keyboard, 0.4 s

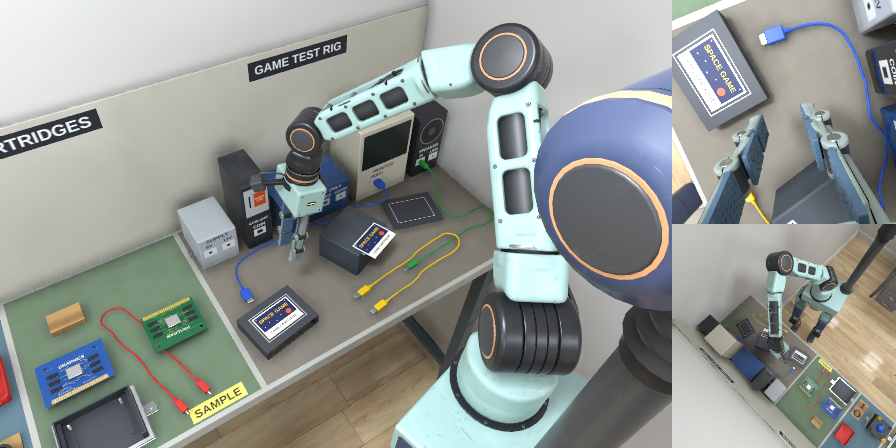R -72 837 715, -15 99 -8, -48 0 88, 38. Base. Camera 965, 2 73 68, 100 -3 0

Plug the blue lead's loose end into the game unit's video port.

> a32 r2 s37 k1 q29 j1
